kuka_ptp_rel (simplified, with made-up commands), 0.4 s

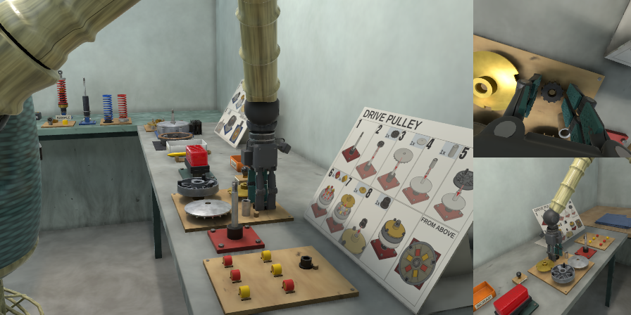R joints 132 14 27 111 -51 -39 67, 686 -98 832, 0 -1 -100, -25 -97 1, 50. Torso joints 561. Camera 122 -948 1186, 49 84 -23, 87 -50 0

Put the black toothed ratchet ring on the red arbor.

PTP_REL {A1 -0.17, A2 -0.14, A3 -0.12, A4 0.04, A5 -0.13, A6 0.28, A7 0.15}
